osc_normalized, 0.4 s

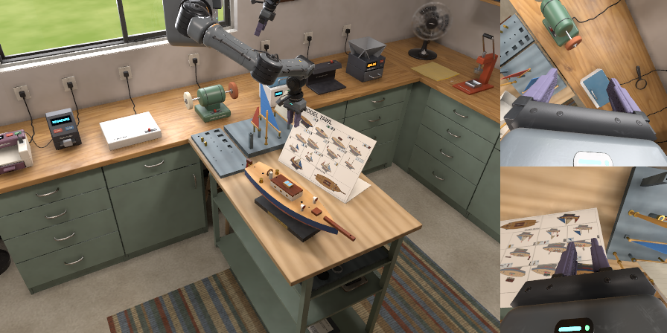R 454 -138 233, 1 0 -100, -75 66 -1, 29. L 266 428 459, -34 5 -94, 21 98 -3, 94. Base. Camera 363 -1795 1237, -5 79 -61, 100 7 0

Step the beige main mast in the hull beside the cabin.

[-0.005, 0.238, 0.239, -0.003, 0.005, 0.408, 0.39, 0.000, 0.000, 0.000, 0.000, 0.000, 0.000, -1.00, 0.000, 0.000, 0.000]
